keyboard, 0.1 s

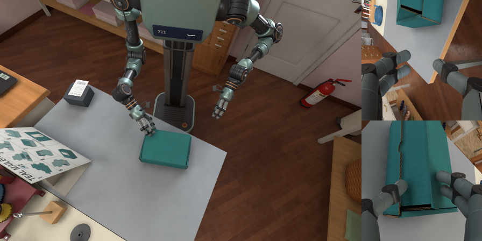R -95 788 328, 61 55 -56, -12 -64 -76, 42, tips 0 -29 145, 12 28 146, -12 33 147. L 232 746 406, -40 60 -69, 5 77 63, 30, tips 0 24 145, 12 -23 147, -12 -23 147. Base. Camera 914, 6 90 44, 100 -7 0

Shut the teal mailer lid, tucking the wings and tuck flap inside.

R> f1 w2 i5 l1 x1 L> x1
